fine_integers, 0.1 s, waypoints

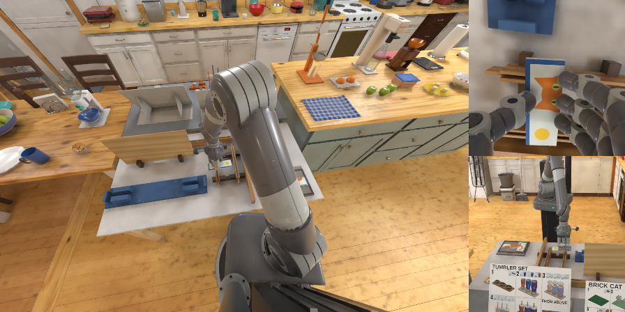R 480 278 137, -1 1 -100, 97 25 -1, 23, tips 0 -25 176, 30 21 178, 0 21 178, -30 21 178. Base. Camera 12 159 900, 56 2 -83, 3 -100 0
48010,27828,13679,-19202,-24755,0,2347,0,-2542,17604,3034,2138,17815,0,2134,17820,-3034,2124,17848,0,0,0

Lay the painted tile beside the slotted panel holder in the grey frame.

48413,16215,13728,-27509,-15067,93,847,0,-1341,17171,3034,1513,17600,0,1425,17567,-3034,1443,17647,1,1,0
